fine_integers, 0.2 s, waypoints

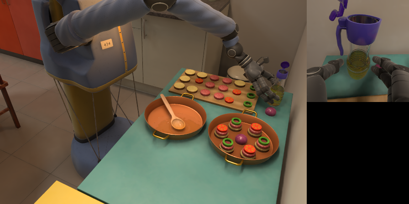R 939 221 59, 81 8 -57, 10 -99 0, 80, tips 0 -52 177, 15 50 178, -15 50 178. Base. Camera 1136 -894 729, -51 63 -59, 78 62 0
93937,22123,5854,-27449,-1405,-14284,7956,0,-5187,17668,1517,5048,17815,-1517,4991,17797,0,0,0

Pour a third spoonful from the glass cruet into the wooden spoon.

93886,22122,5866,-27431,-1408,-14287,7967,0,-5186,17666,1517,5095,17809,-1517,5062,17795,7,6,1
